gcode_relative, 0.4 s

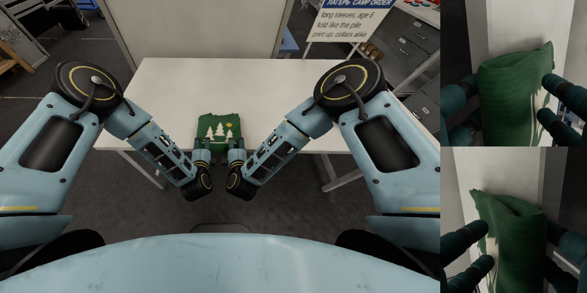R 447 -59 24, 89 0 -45, -45 0 -89, 42, tips 19 -30 130, 19 28 130, -19 27 130, -19 -27 130. L 446 66 24, 89 0 -45, 45 0 89, 47, tips 19 32 130, 19 -31 130, -19 -31 131, -19 31 130. Base. Head 0 57. Camera 123 0 528, 54 0 -84, 0 -100 0

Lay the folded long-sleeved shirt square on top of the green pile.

T1 G91 G1 X-2.4 Y0.0 Z-2.7 A0.0 B0.0 C0.0 S35.9
T1 M100 (thumb) 0.0 -3.5 2.0
T1 M100 (index) 0.0 10.7 3.8
T1 M100 (middle) 0.0 10.3 4.0
T1 M100 (ring) 0.0 -9.4 3.8
T2 G91 G1 X-2.1 Y0.1 Z-2.8 A0.0 B0.0 C0.0 S22.6
T2 M100 (thumb) 0.0 -6.5 -1.1
T2 M100 (index) 0.0 8.8 -1.3
T2 M100 (middle) 0.0 8.8 -1.3
T2 M100 (ring) 0.0 -8.8 -1.3
